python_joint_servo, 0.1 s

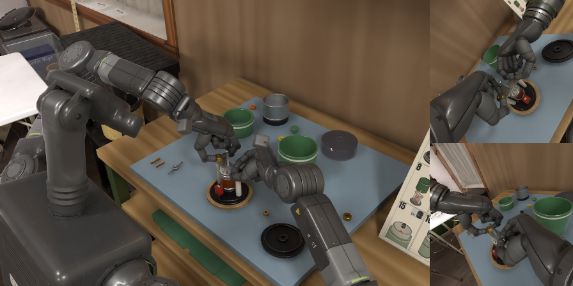R joints 85 52 -60 121 -80 47 -124, 433 -20 105, -37 74 -57, 89 46 2, 0, tips 20 40 106, 20 54 106, 7 44 72, -10 41 64, -21 40 58. L joints 129 35 -88 122 84 -76 65, 438 32 107, 0 0 -100, -89 45 0, 4, tips 21 -34 106, 18 -60 109, 7 -45 63, -10 -43 56, -22 -42 51. Torso joints 148. Base. Camera -84 -587 745, 52 62 -59, 74 -67 -6
right.servo_j([1.492, 0.901, -1.041, 2.105, -1.397, 0.818, -2.172])
right.gripper.move(0.000)
right.move_thumb(0.020, 0.040, 0.106)
right.move_index(0.020, 0.054, 0.106)
right.move_middle(0.007, 0.044, 0.072)
right.move_ring(-0.010, 0.041, 0.064)
right.move_little(-0.021, 0.040, 0.058)
left.servo_j([2.244, 0.608, -1.534, 2.124, 1.470, -1.324, 1.131])
left.gripper.move(0.004)
left.move_thumb(0.021, -0.034, 0.106)
left.move_index(0.018, -0.060, 0.109)
left.move_middle(0.007, -0.045, 0.063)
left.move_ring(-0.010, -0.043, 0.056)
left.move_little(-0.022, -0.042, 0.051)
torso.move(0.148)
base.move(0.000, 0.000, 0.000)

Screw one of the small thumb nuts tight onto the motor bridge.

right.servo_j([1.479, 0.904, -1.049, 2.104, -1.400, 0.818, -2.177])
right.move_thumb(0.018, 0.040, 0.106)
right.move_index(0.019, 0.055, 0.107)
right.move_middle(0.007, 0.044, 0.071)
right.move_ring(-0.010, 0.041, 0.063)
left.servo_j([2.191, 0.657, -1.502, 2.099, 1.529, -1.239, 0.867])
left.gripper.move(0.000)
left.move_thumb(0.021, -0.054, 0.093)
left.move_index(0.023, -0.039, 0.093)
left.move_middle(0.007, -0.044, 0.063)
left.move_ring(-0.010, -0.044, 0.056)
left.move_little(-0.021, -0.041, 0.051)
